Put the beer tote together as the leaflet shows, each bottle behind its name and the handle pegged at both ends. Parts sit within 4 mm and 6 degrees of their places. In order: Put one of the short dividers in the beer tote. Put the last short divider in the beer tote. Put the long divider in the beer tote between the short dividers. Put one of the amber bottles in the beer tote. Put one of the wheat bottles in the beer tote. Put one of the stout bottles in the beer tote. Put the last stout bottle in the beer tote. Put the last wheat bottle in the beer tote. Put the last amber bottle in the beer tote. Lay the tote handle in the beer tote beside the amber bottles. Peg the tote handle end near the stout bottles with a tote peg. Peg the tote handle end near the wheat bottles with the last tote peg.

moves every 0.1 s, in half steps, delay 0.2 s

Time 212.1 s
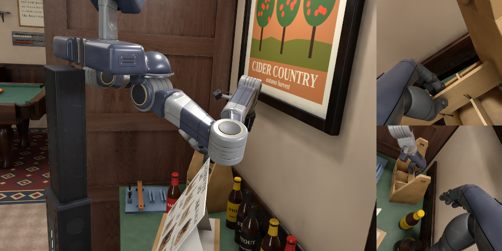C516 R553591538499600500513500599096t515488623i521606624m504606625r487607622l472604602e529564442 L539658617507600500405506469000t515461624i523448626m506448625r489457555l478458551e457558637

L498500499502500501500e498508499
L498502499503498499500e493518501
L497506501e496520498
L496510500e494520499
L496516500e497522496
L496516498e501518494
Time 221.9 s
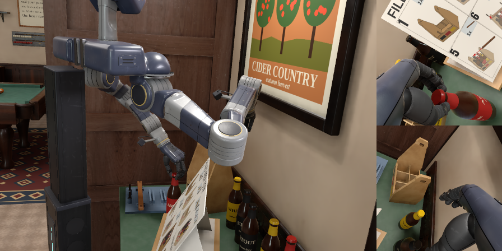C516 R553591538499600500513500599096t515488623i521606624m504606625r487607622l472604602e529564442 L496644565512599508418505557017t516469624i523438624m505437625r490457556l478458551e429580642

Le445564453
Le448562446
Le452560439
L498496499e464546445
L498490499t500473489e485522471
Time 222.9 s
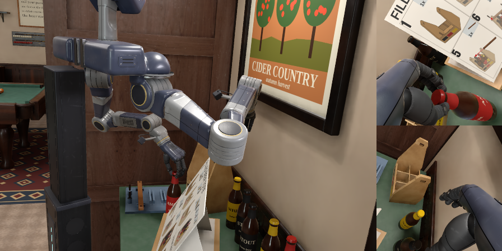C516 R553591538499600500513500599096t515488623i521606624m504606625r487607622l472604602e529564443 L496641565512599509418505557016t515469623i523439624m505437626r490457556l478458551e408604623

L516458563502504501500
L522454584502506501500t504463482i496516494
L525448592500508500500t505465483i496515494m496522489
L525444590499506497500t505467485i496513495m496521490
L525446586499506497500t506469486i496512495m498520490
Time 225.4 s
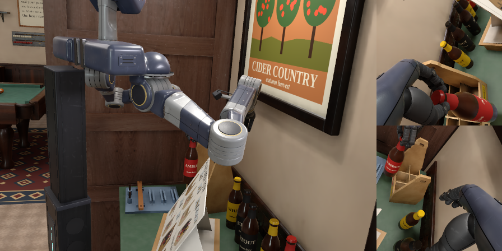C516 R553591538499600500513500599096t515488623i521606624m504606625r487607622l472604602e529564442 L514616608513599507424505564016t516469623i523441624m508436625r490457556l478458551e416581643

L567494523e563480499
L570494525t502467485i498513495e565482494
L568496524e564482491
L561496521e561482489
L552496516e553486488
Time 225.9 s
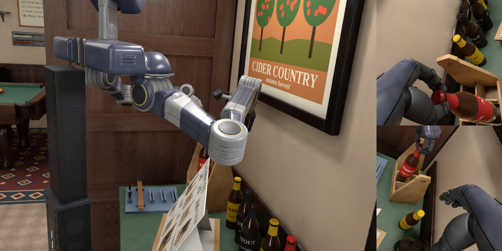C516 R553591538499600500513500599096t515488623i521606624m504606625r487607622l472604602e529564442 L532616614513599507424505564016t516469623i523441624m508436625r490457556l478458551e432577643

L541494516e542488487
L531496513e535490488
L521500508t502468486i498512496e525494490
L509508504e517500493
L502514501e510506494
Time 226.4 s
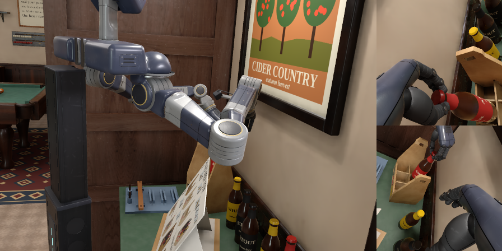C516 R553591538499600500513500599096t515488623i521606624m504606625r487607622l472604602e529564442 L546616619513599507424505564015t516469623i524441624m508436625r490457556l478458551e445573640

L496520500t502469486i497510496m497520489e503512495
L488518497t502470487m497520490e495512497
L483510494e491508500
L483506494e491506500
L487506496e496506500
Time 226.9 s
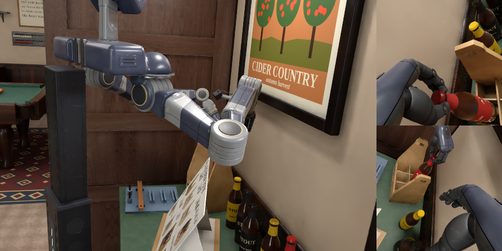C516 R553591538499600500513500599096t515488623i521606624m504606625r487607622l472604602e529564442 L548621619513599508424505564016t516469623i523441624m507436625r490457556l478458551e445575638

L492510498e501506498
L497512501
L500512500
L500510500
L500504500
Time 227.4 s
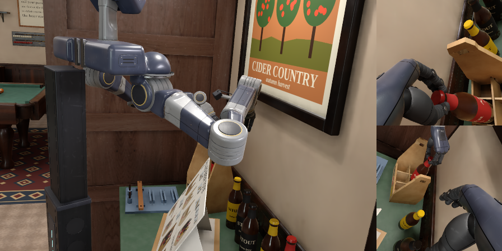C516 R553591538499600500513500599096t515488623i521606624m504606625r487607622l472604602e529564442 L546625619513599508424505564016t516469623i523441624m507436625r490457556l478458551e443577638

hold
hold
hold
hold
L496494500
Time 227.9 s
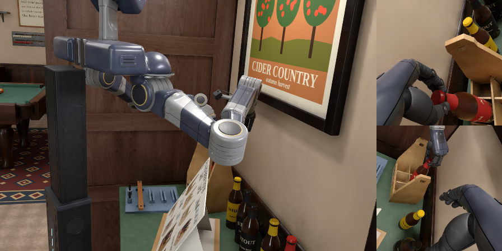C516 R553591538499600500513500599096t515488623i521606624m504606625r487607622l472604602e529564442 L546627619513599508424505564016t516469623i523441624m507436625r490457556l478458551e444578637

hold
hold
hold
L489504490
L485516481
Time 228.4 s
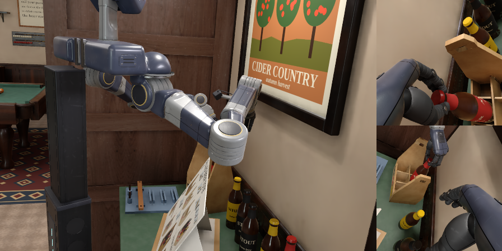C516 R553591538499600500513500599096t515488623i521606624m504606625r487607622l472604602e529564442 L546627619513599508424505564016t516469623i523441624m507436625r490457556l478458551e444578637

L487530485t501470487m498520489
L492540494
L496542498
L496536498t501467485i499511496m503522489
L498524499t501466483i499512495m504523487e505504494
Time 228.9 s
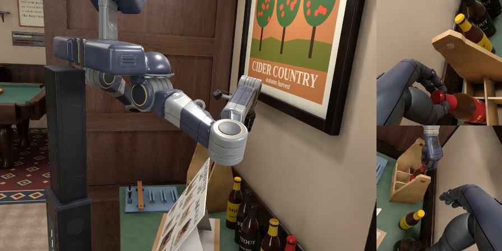C516 R553591538499600500513500599096t515488623i521606624m504606625r487607622l472604602e529564442 L544635616513599508424505564014t516468623i523441624m501437625r490457556l478458551e442582636

L497512501t501463481i498515494m504526486
L499502506t500465482i497513495
L500500509t499467484i497512496
L502500514t499468485i497510497m501524488
L504500515t498471488i498508498m501523489
